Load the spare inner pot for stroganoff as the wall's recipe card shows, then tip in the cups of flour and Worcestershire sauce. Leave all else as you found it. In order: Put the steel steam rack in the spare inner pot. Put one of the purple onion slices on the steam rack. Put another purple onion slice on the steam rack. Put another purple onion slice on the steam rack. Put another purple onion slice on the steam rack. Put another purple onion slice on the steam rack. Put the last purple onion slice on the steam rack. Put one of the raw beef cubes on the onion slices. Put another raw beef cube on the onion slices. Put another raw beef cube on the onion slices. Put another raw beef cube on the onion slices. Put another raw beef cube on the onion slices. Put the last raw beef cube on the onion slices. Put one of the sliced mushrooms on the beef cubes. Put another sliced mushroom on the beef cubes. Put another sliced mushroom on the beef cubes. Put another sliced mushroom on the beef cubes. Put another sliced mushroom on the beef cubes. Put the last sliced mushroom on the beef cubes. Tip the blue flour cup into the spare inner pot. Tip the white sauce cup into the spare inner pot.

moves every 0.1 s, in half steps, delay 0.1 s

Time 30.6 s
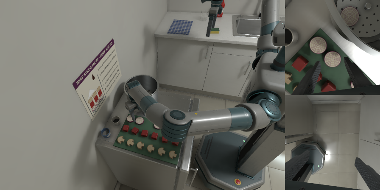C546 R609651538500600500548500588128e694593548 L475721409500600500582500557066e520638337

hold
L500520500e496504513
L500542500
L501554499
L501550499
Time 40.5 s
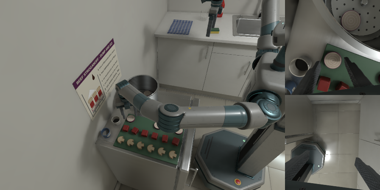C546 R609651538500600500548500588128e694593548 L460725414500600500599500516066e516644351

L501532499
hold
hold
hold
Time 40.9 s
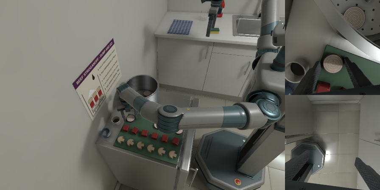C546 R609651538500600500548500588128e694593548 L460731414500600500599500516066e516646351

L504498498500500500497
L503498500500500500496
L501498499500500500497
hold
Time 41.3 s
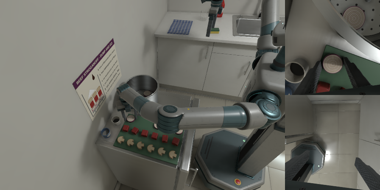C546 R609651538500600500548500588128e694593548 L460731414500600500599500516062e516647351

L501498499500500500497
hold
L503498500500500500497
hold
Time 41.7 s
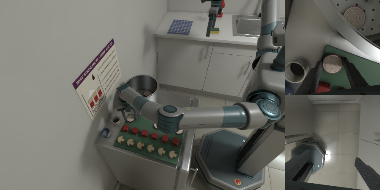C546 R609651538500600500548500588128e694593548 L460731414500600500599500516055e516647351

L501498499500500500497
hold
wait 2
L503472500
L503444500
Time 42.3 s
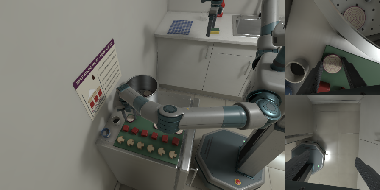C546 R609651538500600500548500588128e694593548 L460731414500600500599500516053e516647352

L501406499500504503500
L501382499500508506500
L500364497502510507500
L500356500500512508500
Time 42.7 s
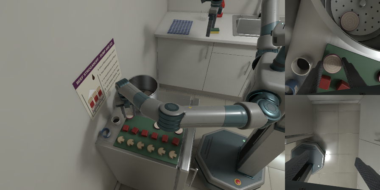C546 R609651538500600500548500588128e694593548 L460719414499600500599501514053e517641350

L503358508500512508500e517430514
L508370527499512507500
L520406563499512507500
L532446600499512507500
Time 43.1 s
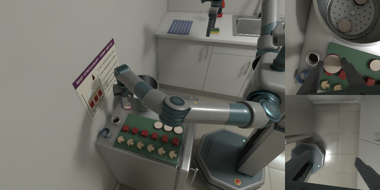C546 R609651538500600500548500588128e694593548 L460696415494600501600506508053e520630350

L539480625499512507500
L541494635500512508500
L542498633500512508500
L542496628500510508500
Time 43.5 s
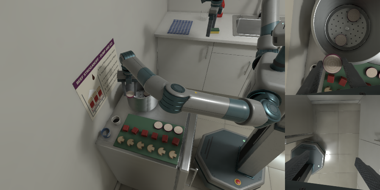C546 R609651539500600500548500588128e694593548 L465689434490600500600510501053e521625364

L535498605499508507500
L528498581500508506500
L515498548e508498546
L508498521
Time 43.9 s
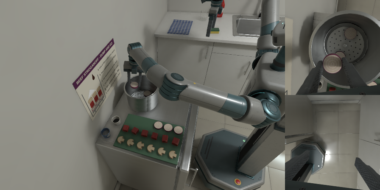C546 R609651539500600500548500588128e694593548 L470689453486599500599514495053e522625378

hold
hold
hold
hold
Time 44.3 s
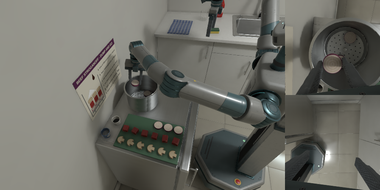C546 R609651539500600500548500588128e694593548 L471689456485599501599515494053e523624381

hold
hold
L501498496
hold
L501498496
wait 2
L497522497
L494550497
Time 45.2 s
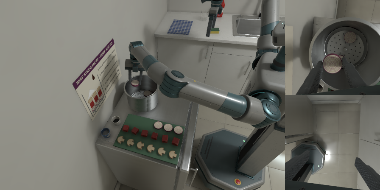C546 R609651539500600500548500588128e694593548 L471689456485599501599515494053e523624380

L489586497
L484610499
L482628499
L482632499
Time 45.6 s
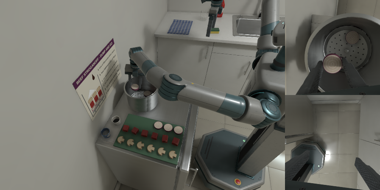C546 R609651539500600500548500588128e694593548 L469701456486599501599514494053e521630381

L484620499
L487600499
L493572499
L496548499
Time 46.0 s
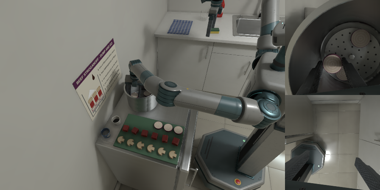C546 R609651539500600500548500588128e694593548 L466722456486599501599514494053e518642382

L497526497
L499510499501500501509
hold
hold
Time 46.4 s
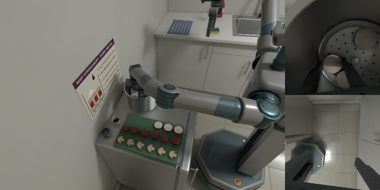C546 R609651539500600500548500588128e694593548 L465728456485599501599515494055e517646383

hold
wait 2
L506478497e503486506
L508452497
L513418495
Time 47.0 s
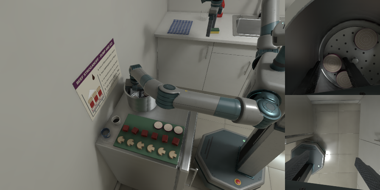C546 R609651539500600500548500588128e694593548 L465728456485599501599515494062e517645382

L518394495
L520376497
L521368495
L521366495499498499500
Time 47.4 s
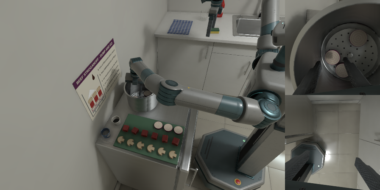C546 R609651539500600500548500588128e694593548 L468713456485599501599515494062e519636380

L524370489500494497500
L537396464501486496500e516442471
L548426432503480494503e511448430
L560462402501476493500
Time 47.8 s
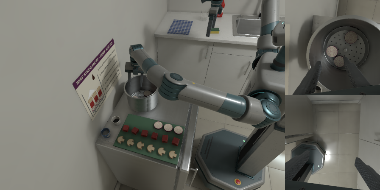C546 R609651539500600500548500588128e694593548 L471694455486599501599515496062e522625378

L565486385503474491500
L567504379503472491500
L567516379503472491500
L566530384501472490500
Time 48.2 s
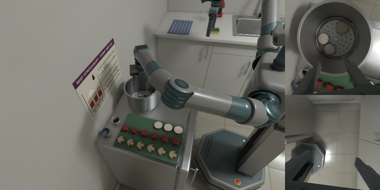C546 R609651538500600500548500588128e694593548 L482687438489599501599511512065e523620359

L563548389501474490500
L559566396501474490500e508528398
L557582402500474492500
L554588408500472492500
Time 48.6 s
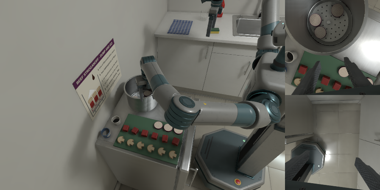C546 R609651538500600500548500588128e694593548 L491692422492600501597507525065e525622339

L551592411500472492500
L549590417500474492500
L546588425500476492500
L535576445500484494500e507536457
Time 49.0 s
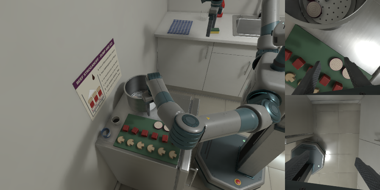C546 R609651538500600500548500588128e694593548 L501709405497600500591502542065e527629324

L520564467498490496500
L511540486
hold
hold
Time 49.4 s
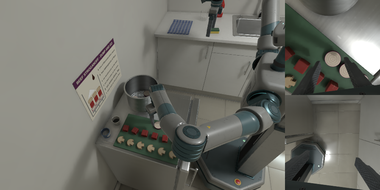C546 R609651538500600500548500588128e694593548 L505721398500600500587500549065e528635318

hold
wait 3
L501498501
hold
L501498501
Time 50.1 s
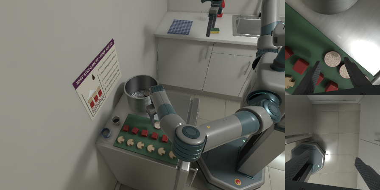C546 R609651538500600500548500588128e694593548 L505721398500600500587500549065e528635318

hold
hold
L501520499
L501540499
L501554499
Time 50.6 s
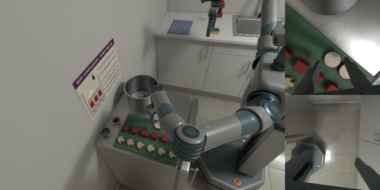C546 R609651538500600500548500588128e694593548 L505722398500600500587500549065e528635318

L501550499501500501500
L501532499
hold
hold
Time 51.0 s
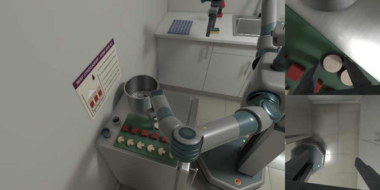C546 R609651538500600500548500588128e694593548 L505730398500600500587500549065e526639319

hold
L503498500500500500497
L503498500500500500496
L501498499500500500497
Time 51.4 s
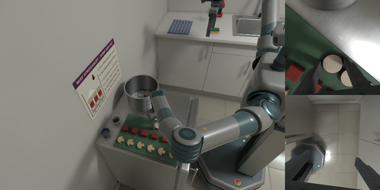C546 R609651538500600500548500588128e694593548 L505731398500600500587500549062e526639319

hold
L501498499500500500497
hold
L501498501500500500497
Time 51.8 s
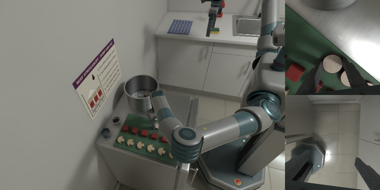C546 R609651538500600500548500588128e694593548 L505731398500600500587500549056e526640319

hold
hold
L501498499500500500497
hold
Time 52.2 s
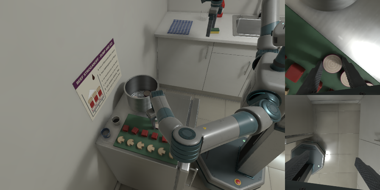C546 R609651538500600500548500588128e694593548 L505731398500600500587500549054e526639319

hold
L501476499
L501450499e507476498
L502414504501506499500e510462501
L500390511500514497500e510452507
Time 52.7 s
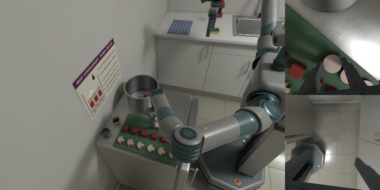C546 R609651538500600500548500588128e694593548 L505726398500600500587500549053e527638318

L498374523500522494500e506450520
L495368531498526493500e502446535
L491370541500528492500e499446548
L490376554500528492500e495446564
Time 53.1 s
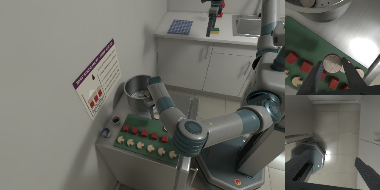C546 R609651538500600500548500588128e694593548 L504706402503600500593497538053e528630320

L484400575501526493500
L479430598501526493500
L471460618501526493500
L470482628501528493500
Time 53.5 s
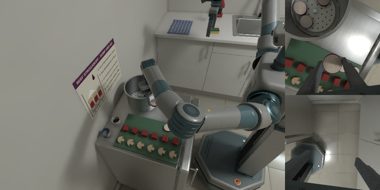C546 R609651538500600500548500588128e694593548 L501690415508600500597493523053e527622332

L467494631503528494500
L470498631503528494500
L468500627504526496500e490516650
L471500621504524496500e499518650
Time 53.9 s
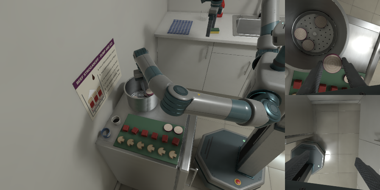C546 R609651539500600500548500588128e694593548 L495689437512599499599488507053e522623356

L476500601503520497500
L481500576503516497500
L489498544
hold
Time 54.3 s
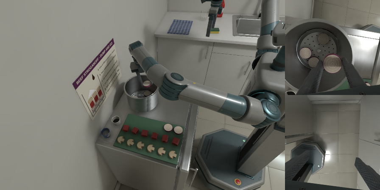C546 R609651539500600500548500588128e694593548 L491689453515599499599485495053e522625378

hold
hold
hold
L501498499501500501500
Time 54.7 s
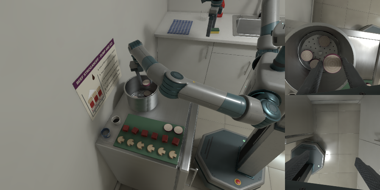C546 R609651538500600500548500588128e694593548 L490689455515599499599485494053e522626381

hold
hold
L501498496
L503510497
L506534497
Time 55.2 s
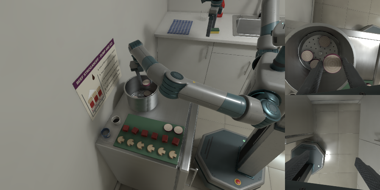C546 R609651539500600500548500588128e694593548 L490689455515599499599485494053e522626381

L511566497
L515598495
L518620495
L521632495
